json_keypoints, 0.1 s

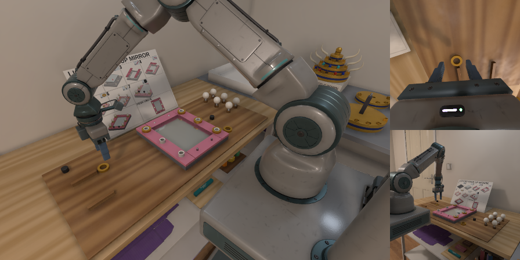R 579 217 77, 0 0 -100, -99 15 0, 53. Base. Camera 19 410 534, 52 -62 -59, -77 -64 0
{"arm": {"points": [579.0, 216.6, 197.1, 615.1, 210.9, 77.1, 543.2, 222.1, 77.0]}, "base": [0.0, 0.0, 0.000]}

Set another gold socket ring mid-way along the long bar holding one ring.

{"arm": {"points": [578.1, 231.4, 179.3, 614.1, 227.5, 59.2, 541.8, 236.2, 59.3]}}
